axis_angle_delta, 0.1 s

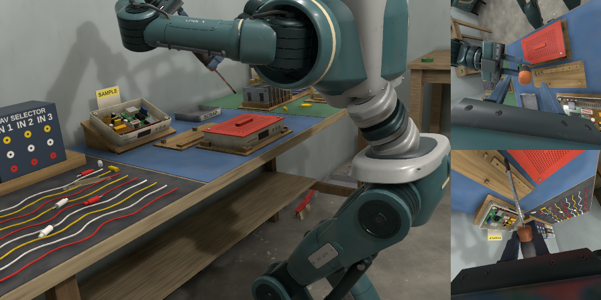R 448 -2 219, 38 66 -65, -87 50 1, 27. L 482 55 302, -31 -52 -79, 39 69 -61, 59. Base. Camera -394 969 376, 61 -73 -31, -78 -62 -8

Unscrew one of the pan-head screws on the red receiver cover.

right position: 0.0 0.0 0.0; gripper: 2.0
left position: -0.8 -1.2 -1.7; rotation: 0.55 0.49 -0.68 0.1
base: 0.0 0.0 0.0
